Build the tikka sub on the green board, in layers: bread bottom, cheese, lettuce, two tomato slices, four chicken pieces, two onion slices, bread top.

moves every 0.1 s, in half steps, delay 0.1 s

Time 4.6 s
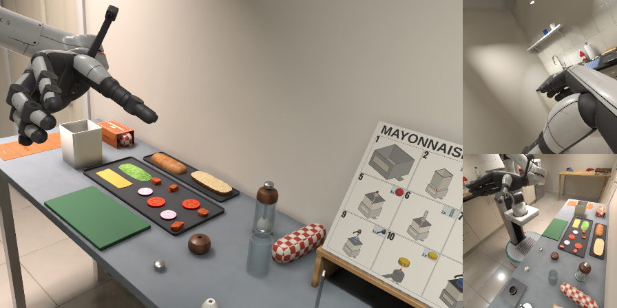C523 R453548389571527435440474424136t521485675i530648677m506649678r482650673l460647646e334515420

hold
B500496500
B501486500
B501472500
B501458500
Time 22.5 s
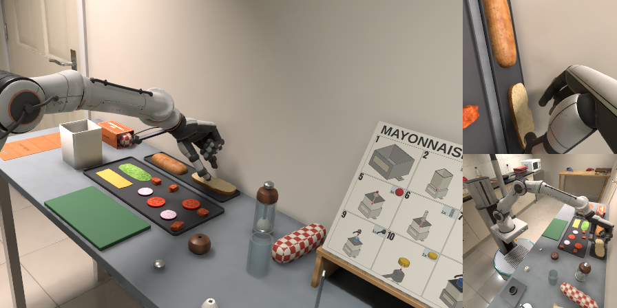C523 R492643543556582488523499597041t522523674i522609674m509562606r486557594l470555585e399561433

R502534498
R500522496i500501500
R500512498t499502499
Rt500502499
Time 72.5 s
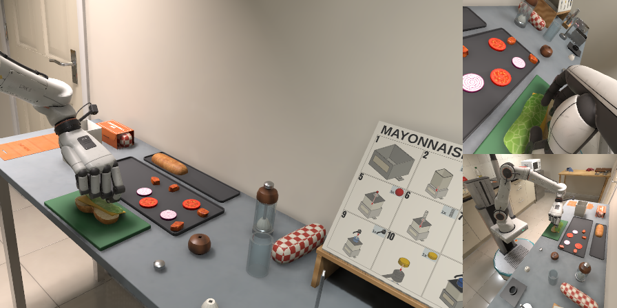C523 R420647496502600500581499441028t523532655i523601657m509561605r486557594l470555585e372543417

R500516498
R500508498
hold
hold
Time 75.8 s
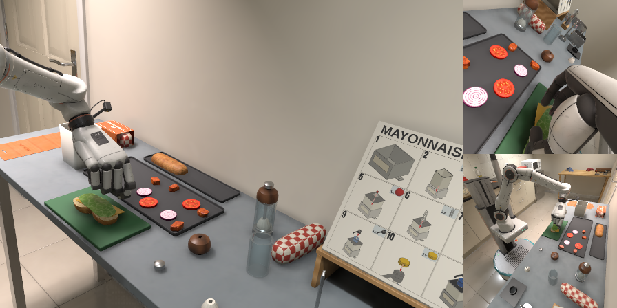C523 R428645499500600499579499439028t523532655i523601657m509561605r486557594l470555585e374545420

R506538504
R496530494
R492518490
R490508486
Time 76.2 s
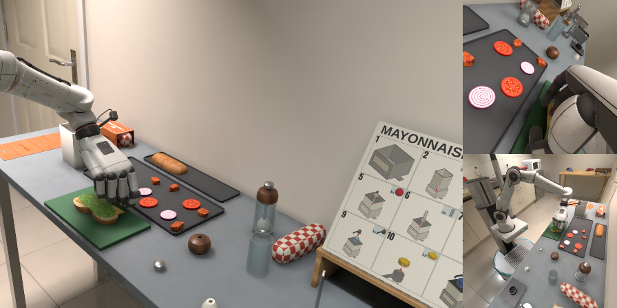C523 R429652501501600500578499438028t523532655i523601657m509561605r486557594l470555585e376548425

R488500484
R488496484
R488498486
hold
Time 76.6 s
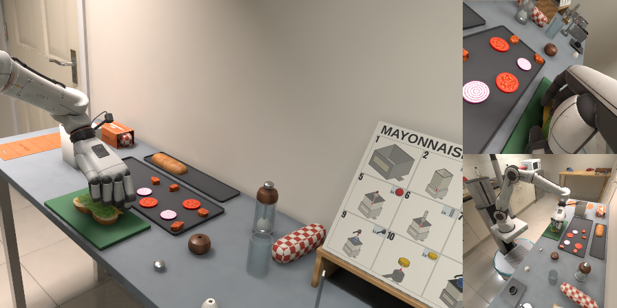C523 R427653498501600500579499438028t523532655i523601657m509561605r486557594l470555585e375546423

R498498496
hold
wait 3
R510498510
R520500520
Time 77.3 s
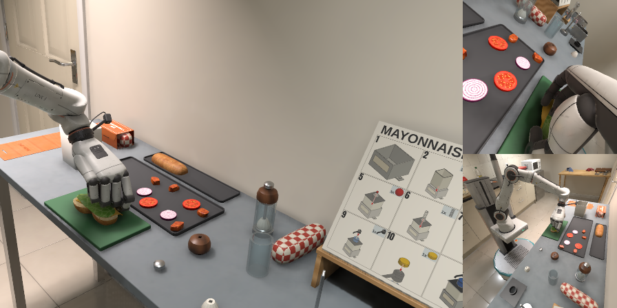C523 R426653497501600500579499438028t523532655i523601657m509561605r486557594l470555585e375546422

R514506512
R500508496
R492504488
R488500486
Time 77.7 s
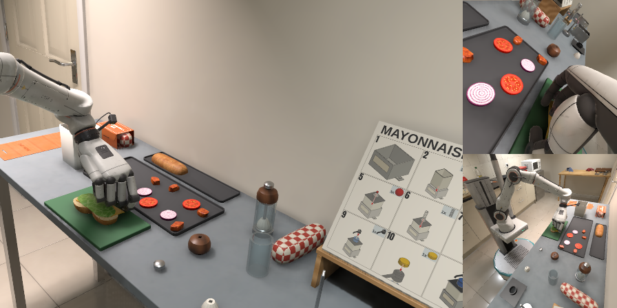C523 R428654500501600500578499438028t523532655i523601657m509561605r486557594l470555585e376548425

R488498484
R488498484
hold
hold
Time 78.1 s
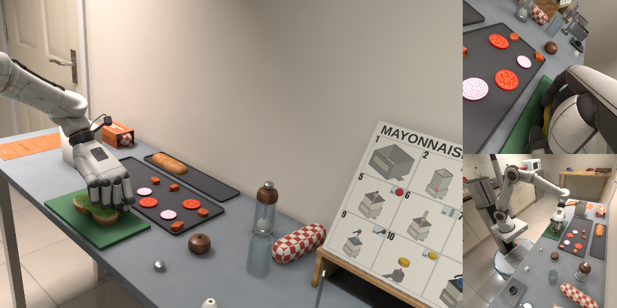C523 R426655497501600500579499438028t523532655i523601657m509561605r486557594l470555585e375546423

R500498498
hold
hold
R508488506t499499503i499502503
R518474516t498498504i499503505
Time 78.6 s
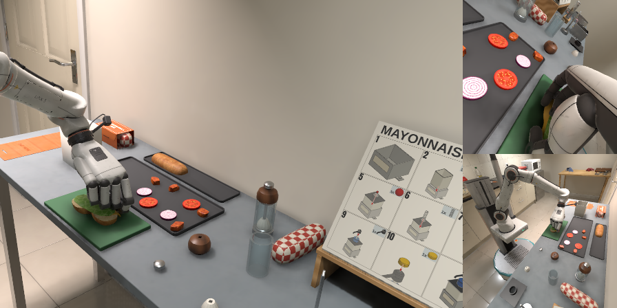C523 R426655497501600500579499438028t523532655i523601657m509561605r486557594l470555585e375546423

R520456516500496500500
R522444512500488500500t499499502
R530458508500472500500t500499502
R540480508500458500500
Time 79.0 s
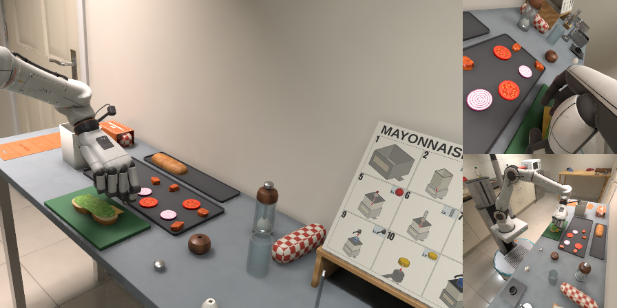C523 R430646500501600500581499442032t521530659i522604661m509561605r486557594l470555585e376546422

R544492508500450500500
R544494506502450498500
R544494506502448498500
R544494506502450500500
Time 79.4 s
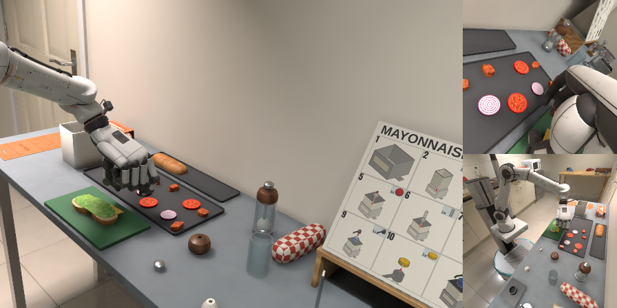C523 R439643503500600499596499473032t522529660i522604661m509561605r486557594l470555585e376542415

R544496506502450500500
R544498506502450498500
R544498506502450498500
R542500506502450500500
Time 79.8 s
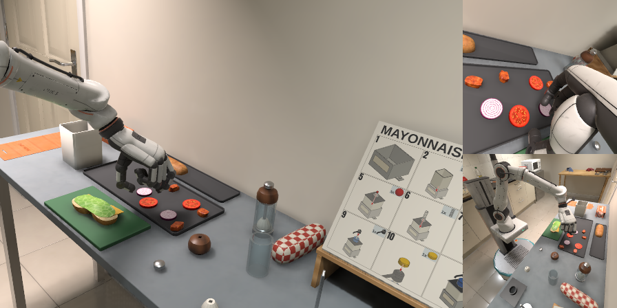C523 R449643505500600499599500512032t522529660i522604661m509561605r486557594l470555585e378540409

R544502506502448500500
R542502506504452500500
R534500504504460500500
R526500502504470500500
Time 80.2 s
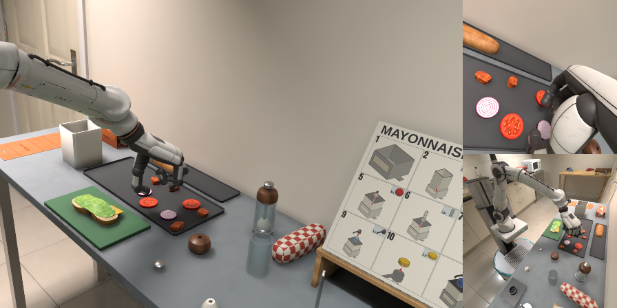C523 R459643507500600499588500548032t522529660i522604661m509561605r486557594l470555585e382539405

R522500502502474500500
R522500502502476500500
R522500504502476500500
R522502502502476502500
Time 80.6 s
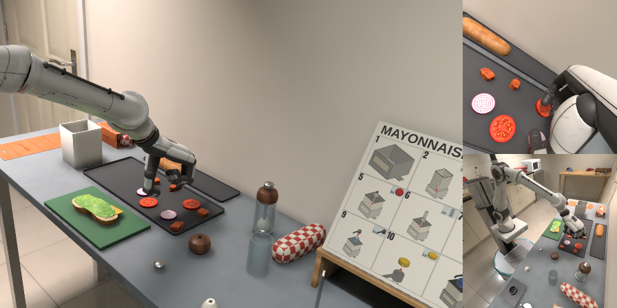C523 R464643508501600500575500566032t522529660i522604661m509561605r486557594l470555585e385540405

R522502502502474502500
R520502502502474500500
R520502502502476500500
R520504502502476502500
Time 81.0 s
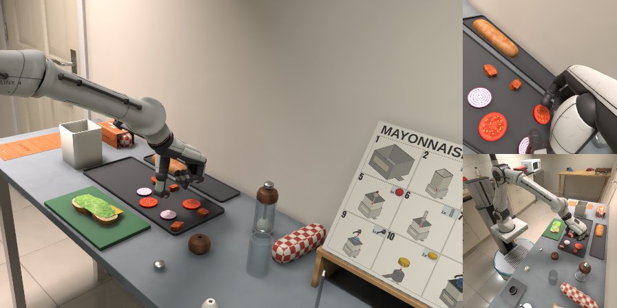C523 R469644509501600500561500579032t522529660i522604661m509561605r486557594l470555585e390542407

R522502502502476502500
R522502502502474500500
R530502504502466500500
R538506506502456500500
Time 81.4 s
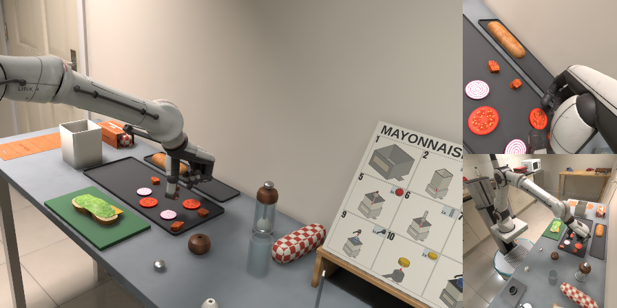C523 R474645510500600500545500590032t522529660i522604661m509561605r486557594l470555585e396545409

R540508506502454502500
R534506504502462502500
R520502500502478500500
R506500498502492500500
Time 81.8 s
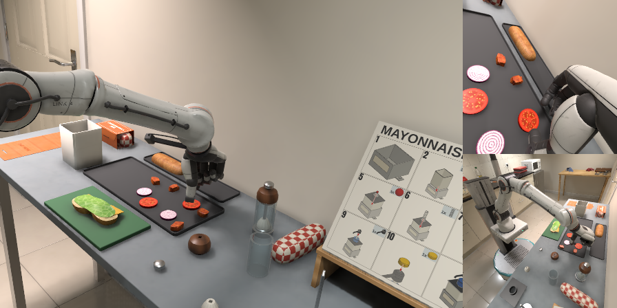C523 R482647512500600500514500599032t522529660i522604661m509561605r486557594l470555585e407553414

hold
R500498498
R498500498
R490518500500494500500
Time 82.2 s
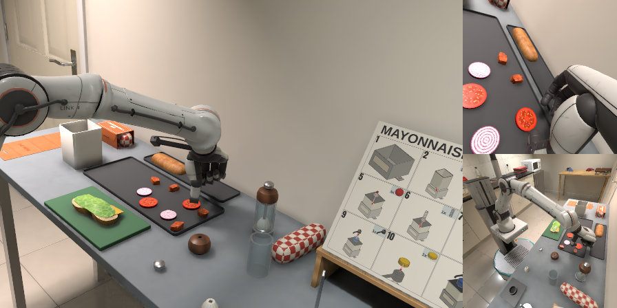C523 R483647512500600501511499599032t522529660i522604661m509561605r486557594l470555585e409554414

R480536502500486500500
R484538502500488500500
R492528500
R498522496
